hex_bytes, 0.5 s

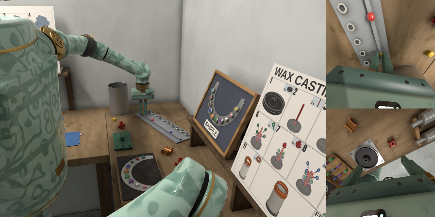R 35 432 253, 0 100 0, -6 0 -100, 110. L -99 541 1232, -1 100 -1, -99 -1 -16, 11. Base. Camera 1394, 0 39 92, 100 -1 0

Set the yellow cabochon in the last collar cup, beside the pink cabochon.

800800800800800800000805806732800800800E95800800800
